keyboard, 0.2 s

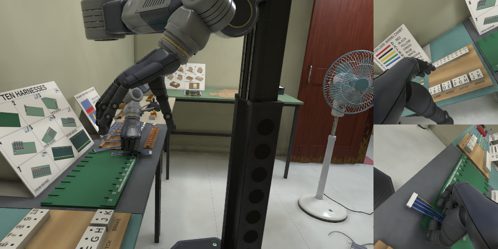R -181 407 930, 0 100 -1, 15 -1 -99, 16, tips 17 25 107, 17 69 108, 6 44 74, -10 40 66, -21 39 60. L -80 137 446, 0 100 0, 98 0 19, 96, tips 15 12 123, 21 -106 124, 4 -106 125, -13 -107 122, -28 -104 102. Base. Camera 411, 1 28 96, 100 -4 0

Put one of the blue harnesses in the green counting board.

-
